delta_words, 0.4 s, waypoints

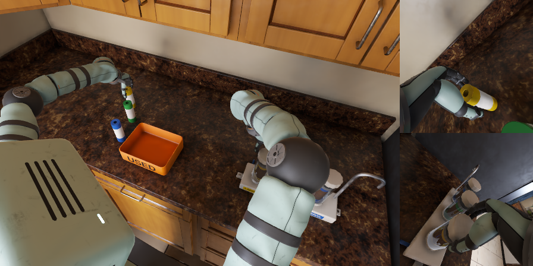R 217 604 414, 0 100 0, 83 0 -56, 64, tips 13 1 105, 18 77 105, 3 78 105. L -316 682 815, 0 100 0, -14 0 -99, 58, tips 13 -4 105, 18 -75 106, 4 -75 105. Base. Camera 777, 1 77 64, 100 -1 0

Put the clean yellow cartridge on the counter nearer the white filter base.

R left 2 away 1 ccw 1 close 8t500504500i500496500m500495500 L left 1 down 1 away 1 tipaway 0 close 7t500497500i500504500m500505500 B500500500
